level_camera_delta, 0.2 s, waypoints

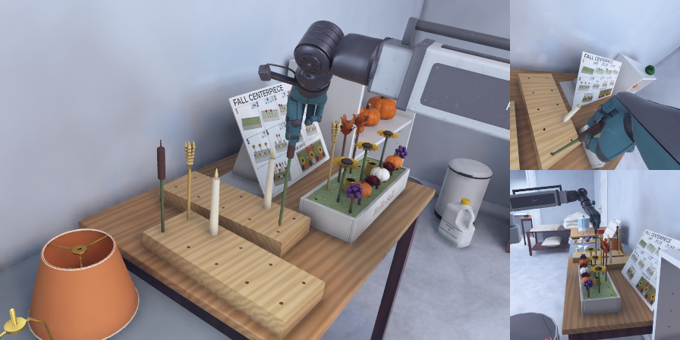R 106 306 824, -1 100 0, 6 0 100, 11, tips 16 35 122, 24 63 122, 6 61 123, -9 30 74, -18 31 66. Base. Camera 579, 4 42 90, 100 -9 0

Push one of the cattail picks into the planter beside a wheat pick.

R523475530500496499489t500503499i500500500m500498499r500500500l501500501 B500500500
